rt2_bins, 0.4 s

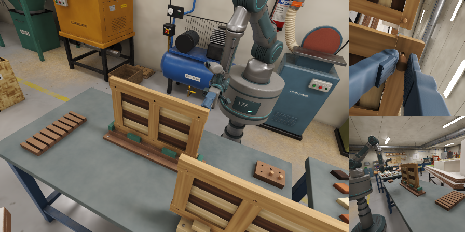R 591 -176 1078, 100 -4 4, -4 0 100, 14. Base. Camera 1249 -82 1535, -74 -24 -63, -39 92 10

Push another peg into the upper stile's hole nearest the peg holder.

0 135 127 129 128 128 130 255 128 128 128
